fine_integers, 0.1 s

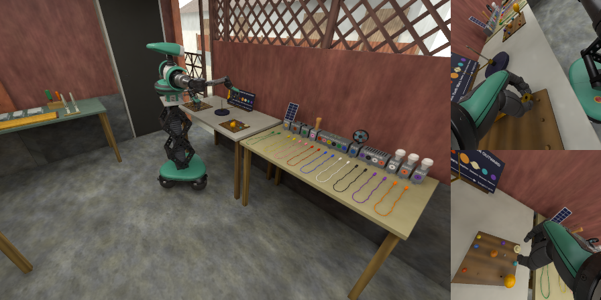R 500 -316 1071, 0 0 -100, 100 2 0, 20, tips 15 22 125, 15 72 125, 6 43 74, -10 40 66, -21 39 60. L 285 251 831, 2 -4 -100, -45 89 -4, 15, tips 16 -32 124, 23 -61 125, 7 -64 125, -10 -40 58, -21 -40 53. Base. Camera -320 -1976 1659, 34 78 -53, 92 -40 -1
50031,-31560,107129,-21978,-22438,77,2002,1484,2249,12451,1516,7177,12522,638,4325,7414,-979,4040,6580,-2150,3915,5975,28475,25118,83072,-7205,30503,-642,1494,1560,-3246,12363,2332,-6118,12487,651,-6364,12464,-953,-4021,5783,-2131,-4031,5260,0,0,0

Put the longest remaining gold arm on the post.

50007,-31585,107136,-21979,-22438,73,2011,1500,2299,12454,1511,7220,12554,633,4334,7463,-985,4056,6546,-2096,3918,5921,30828,23285,85472,-7243,30107,-542,0,1653,-5152,11671,2165,-5150,12173,598,-5181,11967,-1008,-4113,5656,-2106,-4087,5212,6,10,0
